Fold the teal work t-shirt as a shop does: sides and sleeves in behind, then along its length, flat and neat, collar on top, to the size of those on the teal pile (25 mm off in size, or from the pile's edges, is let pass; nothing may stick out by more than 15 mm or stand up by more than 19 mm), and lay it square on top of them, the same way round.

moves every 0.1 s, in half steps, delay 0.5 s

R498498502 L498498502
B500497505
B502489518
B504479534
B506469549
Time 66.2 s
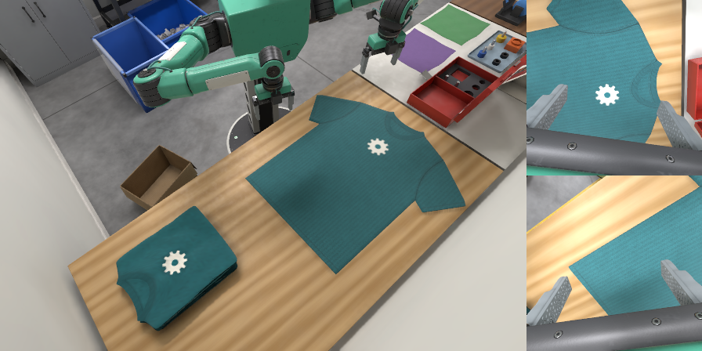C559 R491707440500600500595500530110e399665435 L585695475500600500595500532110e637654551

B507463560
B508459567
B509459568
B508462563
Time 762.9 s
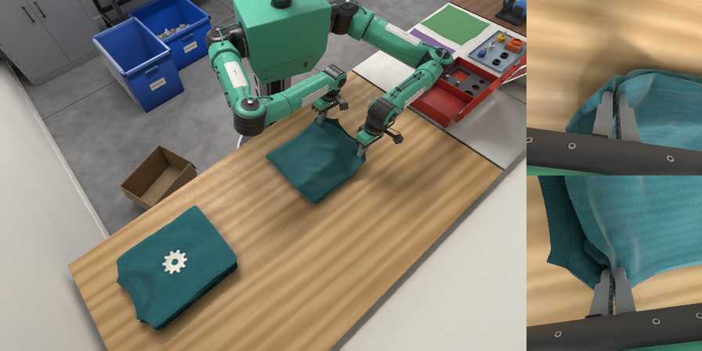C559 R538750463486598489424482438004e471682416 L572751420485598488424481438005e643708493

R479472485 L477472485502500498500
R481476487 L479474487
R482482491500500498500 L483482489
R486486493 L488486493500500498500
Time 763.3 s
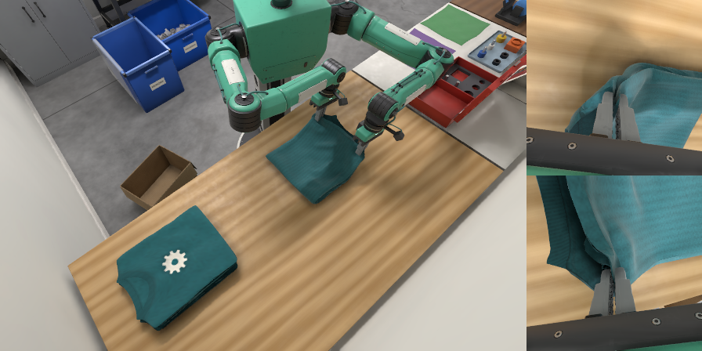C559 R535742461484598487424480438004e468677415 L569743417484598488424480438005e641705489

L492492498
hold
hold
hold
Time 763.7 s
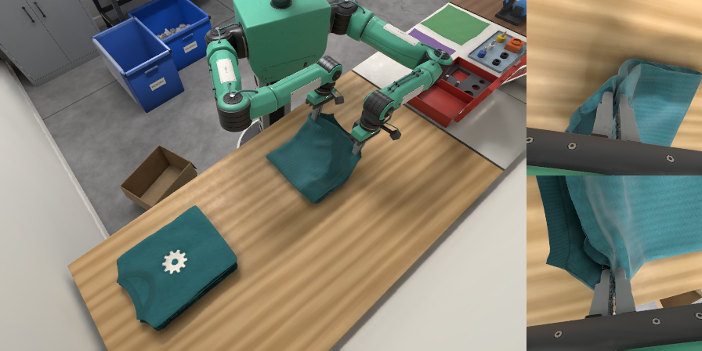C559 R530737457485598488424481438004e461674414 L564737414485598489424482438005e637702483

hold
hold
hold
hold
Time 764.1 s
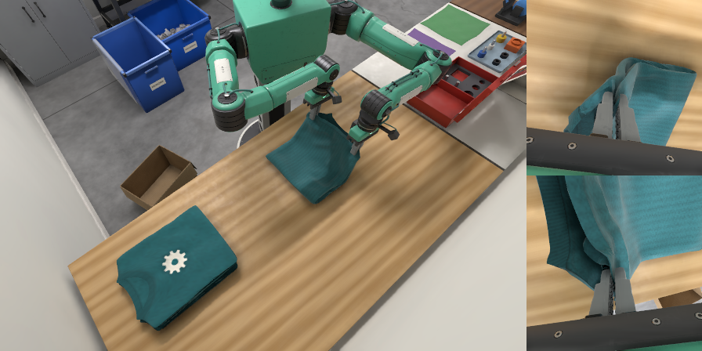C559 R529735456486598489424482438004e458673414 L563736413486598489423482438005e635701481

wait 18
R494496500502500498500 L496494500
R492492498 L492492498502500498500
R486488493504500496500 L486488493504500494500
R482486491506500492500 L482486491504500492500
R481484489507500490500 L479482489506500492500e474476470
R481482489506502492500 L479480487507500490500
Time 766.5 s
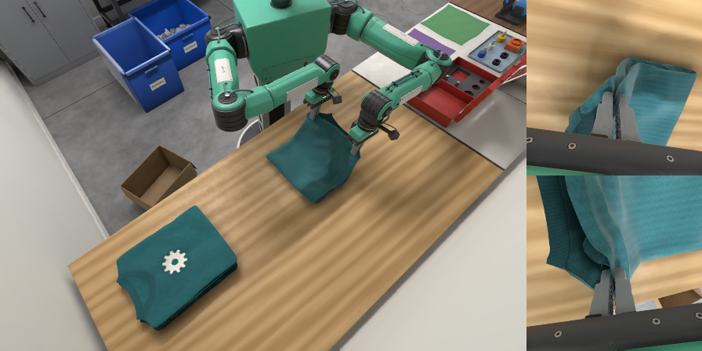C559 R529735456486598489424482438004e458673414 L563736413486598489423482438005e635701481

R481482489506502492500 L481482489507500490500
R483484489506500492500 L482484491504500492500
R488488493504500494500 L486488493504500494500
R492492498504500496500 L492490496502500496500
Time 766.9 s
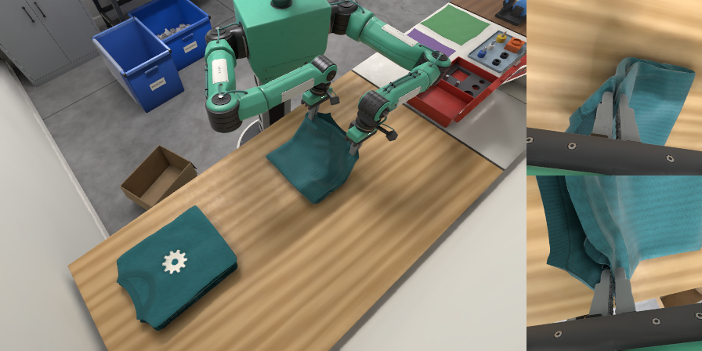C559 R527733454490599492423487437004e452673413 L561734411489599492423486438005e632699478

R496494500
hold
L500498502
hold
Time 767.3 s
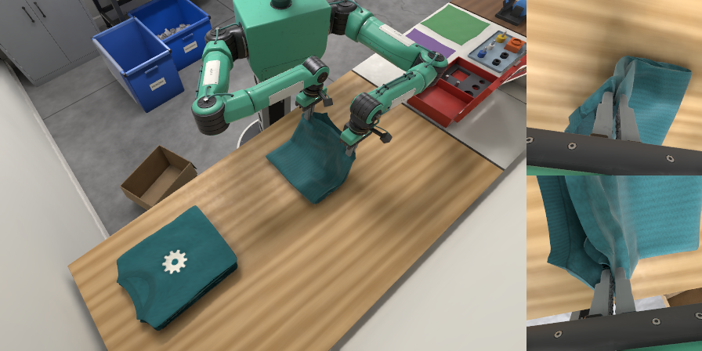C559 R523730452496600496422494437004e442674413 L557731408495600496422494437005e626694472

hold
hold
hold
hold
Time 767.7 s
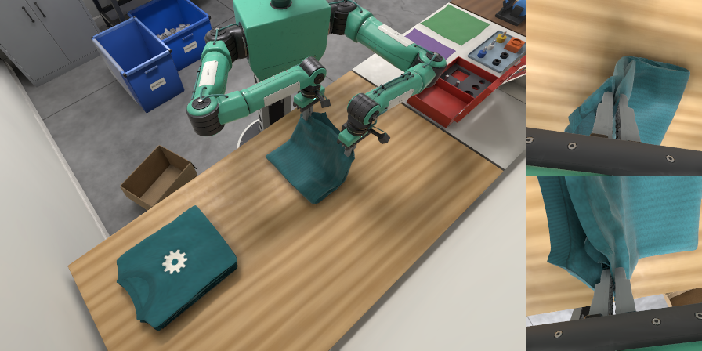C559 R522729451497600498422497437004e440675413 L556730407497600497422496437005e624693470

hold
R500498502
B501499500
B503493500
B507483500
L494498500502500498500 B511473500
B515463499
B517455499
B520449499
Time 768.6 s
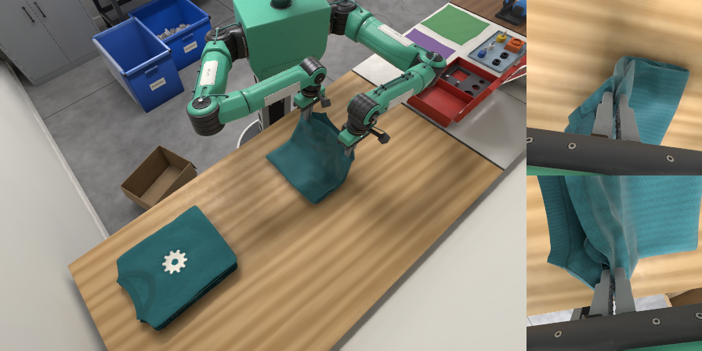C559 R522728451497600498422497437004e440675412 L555730407497600497422496437005e624693470

B523444499
B524440499
B525438500
B525438499
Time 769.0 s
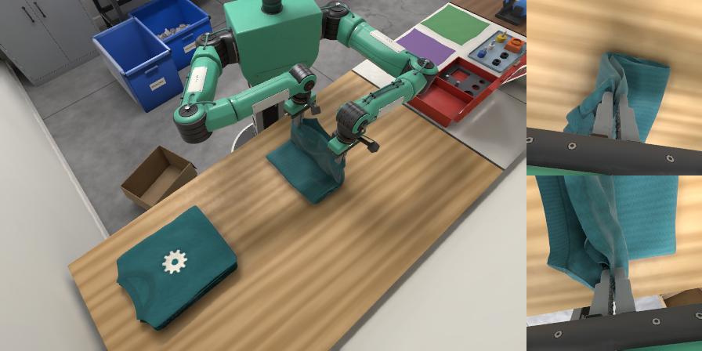C559 R511729442497600498422497437004e430675405 L544730398497600498422497437005e614693462

B525439499
L500498502 B523442499
B521447499
B519453499
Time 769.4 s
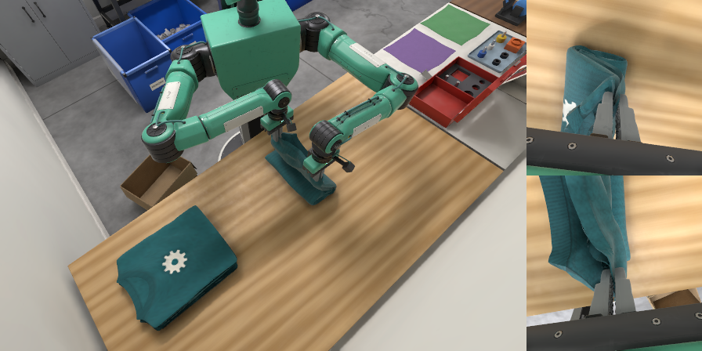C559 R490729425497600498422497437004e410675389 L523730381497600498422497437005e594693446

B516460499
B513469500
B509479500
B505489500
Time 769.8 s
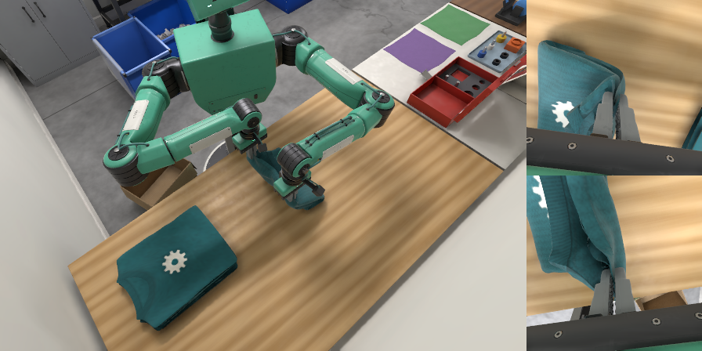C559 R467729407497600498422497438004e388675372 L501730364497600498422497438005e572693428

hold
hold
hold
hold
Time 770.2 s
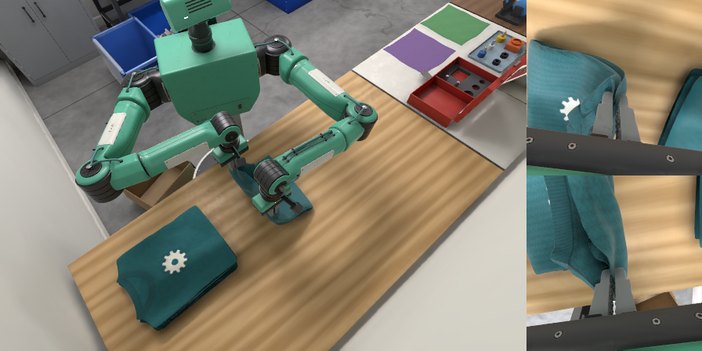C559 R453729396498600499422497438004e373675360 L487730353498600498422497438005e557693416

hold
hold
hold
hold
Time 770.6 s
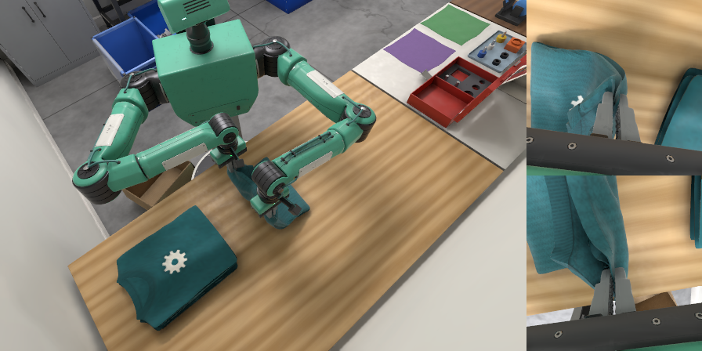C559 R453728396497600498422497438004e370675358 L486729352497600498422496438005e555693414

hold
hold
hold
hold
